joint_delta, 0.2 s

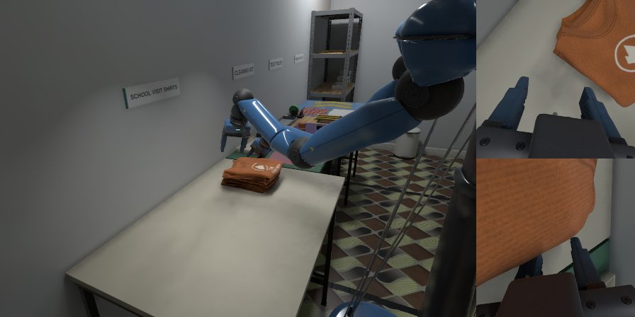R joints 17 29 69 11 -63 -108, 719 -373 46, 60 -1 -80, 80 -1 60, 40. L joints -27 48 71 -1 -100 -29, 674 -84 217, 31 -14 -94, -80 -58 -18, 70. Torso joints 673. Base. Camera 166 894 619, 41 -83 -37, -90 -43 -3

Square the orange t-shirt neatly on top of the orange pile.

L519465524519547571495 B500500500
